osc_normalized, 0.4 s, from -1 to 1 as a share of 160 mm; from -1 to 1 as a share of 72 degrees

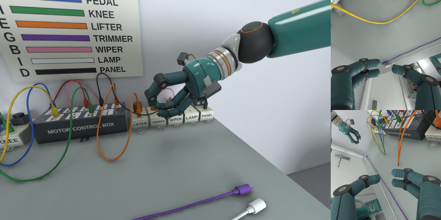R 457 -16 948, -6 85 -52, 59 -39 -71, 22, tips 0 -20 130, 12 19 130, -12 19 130. L 392 454 945, -34 10 -93, -43 -90 6, 22, tips 0 20 129, 12 -19 131, -12 -19 130. Base. Head -7 25. Camera 200 -11 1063, 90 -11 -42, -12 -99 0

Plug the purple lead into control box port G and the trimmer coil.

[-0.210, -0.322, -0.072, -0.206, 0.141, -0.031, 0.65, 0.000, 0.000, 0.000, 0.000, 0.000, 0.000, 0.000, 0.000, 0.000, -0.266, 0.103, -0.073, 0.174, 0.221, 0.109, 0.65, 0.000, 0.000, 0.000, 0.000, 0.000, 0.000, 0.000, 0.000, 0.000, 0.000, 0.000, 0.000, 0.000, 0.000]
